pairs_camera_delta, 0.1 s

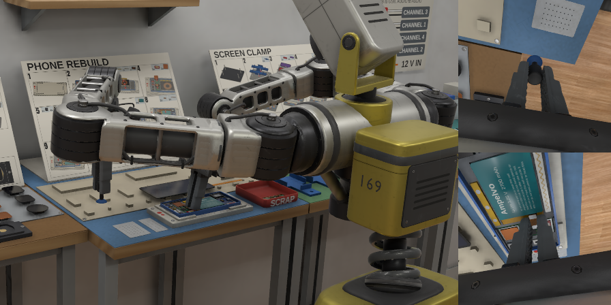R -76 108 1640, -23 96 16, 60 27 -75, 8. L -253 66 1514, -6 96 29, 60 26 -75, 16. Base. Camera 602, 6 -96 -28

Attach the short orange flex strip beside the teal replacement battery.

R: position x=-1 y=+10 z=+3 rotation rx=-0.1 ry=+0.0 rz=-0.3 grip=-8 | L: position x=-1 y=+1 z=+0 rotation rx=+0.0 ry=+0.0 rz=-0.1 grip=-16 | base forward=+0 left=+0 turn_left=+0.0
